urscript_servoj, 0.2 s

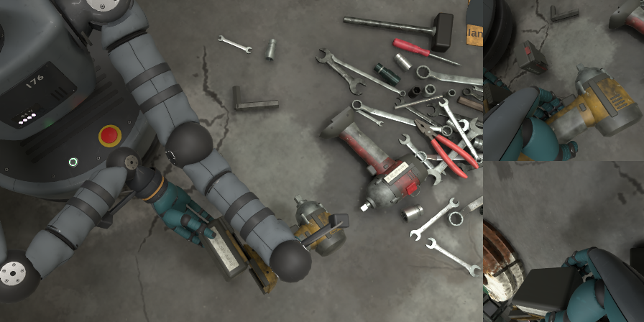R joints 81 3 -116 110 18 -85 -83, 449 84 206, 92 38 -1, 8 -21 -98, 70, tips 15 7 125, 21 92 125, 4 92 125, -12 92 121, -27 87 109. L joints 67 -7 17 40 -23 -112 172, 573 200 194, 49 3 -87, 87 -5 49, 46, tips 15 -20 124, 20 -84 125, 3 -77 126, -13 -75 121, -26 -78 109. Torso joints 18. Camera 512 130 1114, -16 11 -98, 60 80 -1
servoj([1.4171, 0.0484, -2.0321, 1.9132, 0.3199, -1.4769, -1.4473]) # right
rq_move(70) # right
set_thumb([0.015, 0.007, 0.125]) # right
set_index([0.021, 0.092, 0.125]) # right
set_middle([0.004, 0.092, 0.125]) # right
set_ring([-0.012, 0.092, 0.121]) # right
set_little([-0.027, 0.087, 0.109]) # right
servoj([1.1632, -0.1275, 0.2908, 0.7055, -0.4049, -1.9500, 3.0026]) # left
rq_move(134) # left
set_thumb([0.015, -0.020, 0.124]) # left
set_index([0.020, -0.084, 0.125]) # left
set_middle([0.003, -0.077, 0.126]) # left
set_ring([-0.013, -0.075, 0.121]) # left
set_little([-0.026, -0.078, 0.109]) # left
set_torso([0.018])

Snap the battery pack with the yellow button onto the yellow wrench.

servoj([1.4240, 0.0538, -2.0221, 1.8964, 0.3219, -1.4571, -1.4615]) # right
rq_move(109) # right
set_thumb([0.017, 0.046, 0.117]) # right
set_index([0.020, 0.066, 0.123]) # right
set_middle([0.004, 0.078, 0.124]) # right
set_ring([-0.012, 0.084, 0.122]) # right
servoj([1.1657, -0.1296, 0.2851, 0.7066, -0.4106, -1.9578, 3.0044]) # left
rq_move(174) # left
set_thumb([0.012, -0.056, 0.111]) # left
set_index([0.020, -0.059, 0.121]) # left
set_middle([0.005, -0.064, 0.122]) # left
set_ring([-0.013, -0.071, 0.121]) # left
set_little([-0.026, -0.073, 0.109]) # left
set_torso([0.019])
